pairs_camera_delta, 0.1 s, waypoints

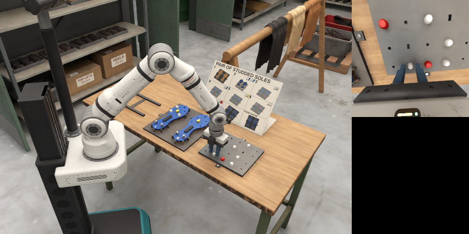R 187 171 1452, 1 80 60, 76 38 -52, 27. Base. Camera 1022, 0 -80 -59

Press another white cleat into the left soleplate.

position x=+0 y=+7 z=+5 rotation rx=+0.2 ry=-0.4 rz=-0.2 | base forward=+0 left=+0 turn_left=+0.0
